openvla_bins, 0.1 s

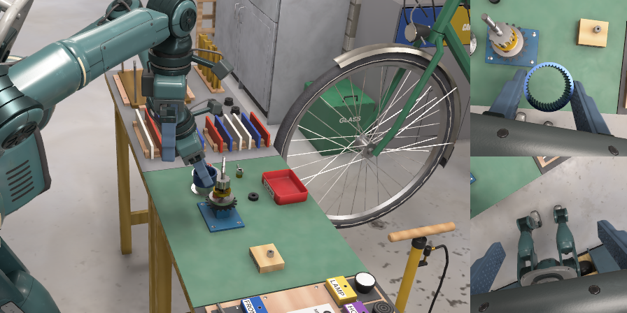R -109 -35 984, -7 85 52, 5 52 -85, 110. L -68 37 1307, 35 75 56, 21 52 -83, 52. Base. Camera 904, 7 -85 -52

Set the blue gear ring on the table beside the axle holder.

128 128 128 128 128 128 255 125 145 134 128 128 128 97 128 128 128
